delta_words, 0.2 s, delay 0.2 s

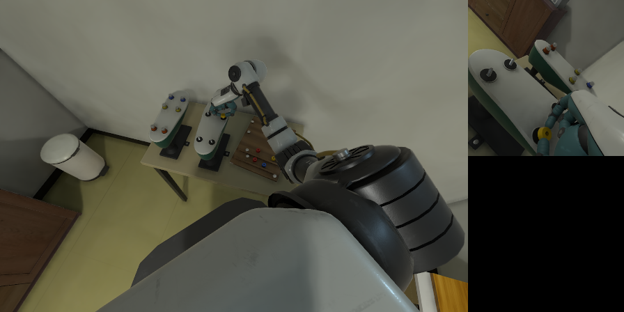R -45 597 512, 0 100 0, -100 0 4, 7, tips 18 31 107, 18 61 108, 7 45 63, -10 43 56, -22 42 51. Base. Head -33 61. Camera 785, 0 88 48, 100 0 0

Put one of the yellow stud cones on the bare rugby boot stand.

R left 1 down 8 close 7t500505498i501493497m500500500r500500500l500500500 B500500500
